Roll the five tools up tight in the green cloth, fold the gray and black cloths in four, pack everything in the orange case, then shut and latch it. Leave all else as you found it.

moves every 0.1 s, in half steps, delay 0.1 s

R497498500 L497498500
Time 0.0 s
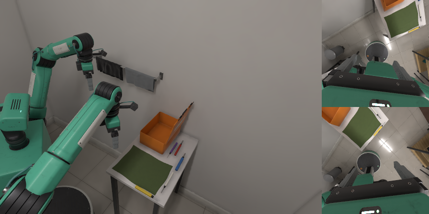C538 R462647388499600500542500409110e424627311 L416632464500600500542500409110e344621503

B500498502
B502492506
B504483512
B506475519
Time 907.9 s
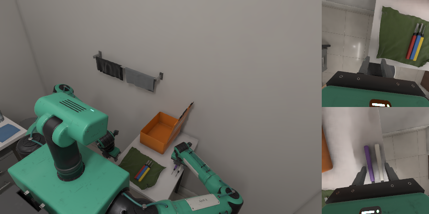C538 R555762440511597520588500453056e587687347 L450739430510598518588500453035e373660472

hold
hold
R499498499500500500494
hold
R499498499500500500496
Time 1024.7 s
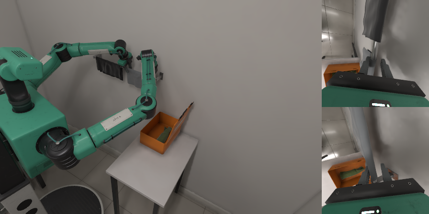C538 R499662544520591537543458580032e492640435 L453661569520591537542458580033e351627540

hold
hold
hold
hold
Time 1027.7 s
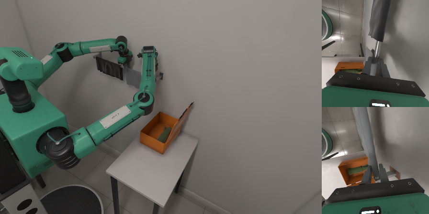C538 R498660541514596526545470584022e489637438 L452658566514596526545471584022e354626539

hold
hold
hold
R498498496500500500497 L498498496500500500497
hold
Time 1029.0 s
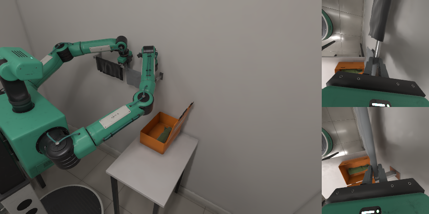C538 R498660541514596526545471584017e489637438 L452658565514596526545471584017e354626539

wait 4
R499496499 L497496497
R498494496 L497494497
R498492496 L497490497
R498490496 L497488494
R497488494501500499497 L497488494
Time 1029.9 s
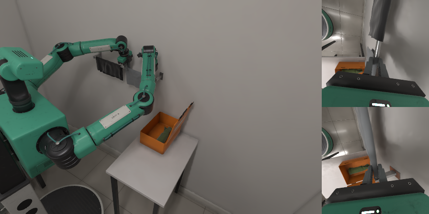C538 R498660541514596525545471584016e489637438 L451657565514596525545471584017e354626539

R496488496 L496488496
R496488496 L496488496
R496488496 L496488496
R498490496500500500497 L497492497500500500497
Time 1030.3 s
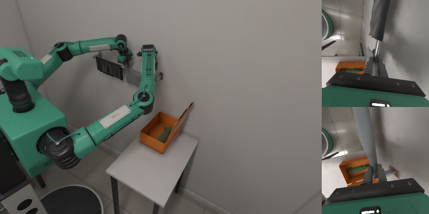C538 R497657540514596526545470584014e489636438 L451655565514596526545471584014e353625538

R500494497500500500497 L500494497
R498494496 L498494496500500500497
R497492494500500500497 L497492494501500501497
R497490494 L497490494
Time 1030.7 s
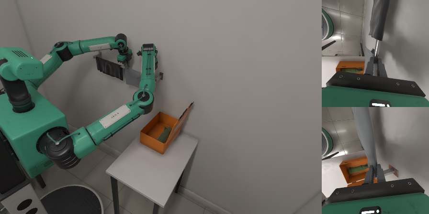C538 R497656540514596526545471584009e488635438 L451654565514596526545471584009e354624538

R496490496 L497490494
R496492496 L497492497
R498492496 L497492497499500499497
R497490494 L497490494
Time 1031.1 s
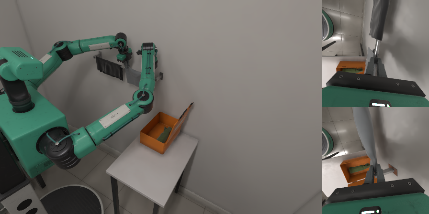C538 R497655540514596526545471584009e488634438 L451653564514596526545471584008e354623538

R496486493 L497486494
R496484493 L497484494
R498486493 L496486493
R498492496 L497492494
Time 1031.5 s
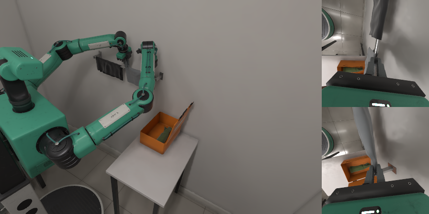C538 R496652539514596526545471584009e488633438 L450650563514596525545471584008e354622537

hold
hold
hold
hold
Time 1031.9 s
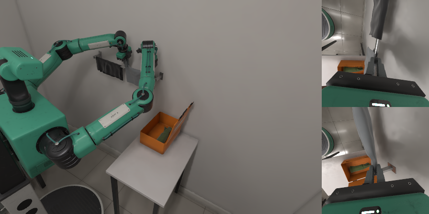C538 R497652539514596526545471584009e488633438 L450650563514596525545471584008e354622537

hold
hold
hold
hold
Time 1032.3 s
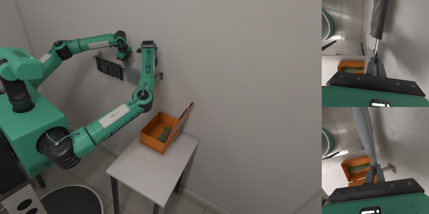C538 R496652539514596526545471584009e488633438 L450650563514596525545471584008e354622537

hold
hold
hold
hold
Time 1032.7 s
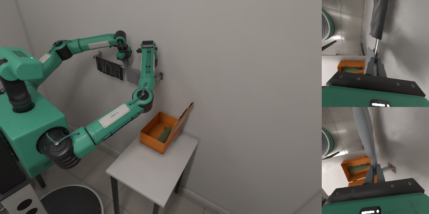C538 R497652539514596526545471584009e488633438 L450650563514596525545471584008e354622537

hold
hold
hold
hold
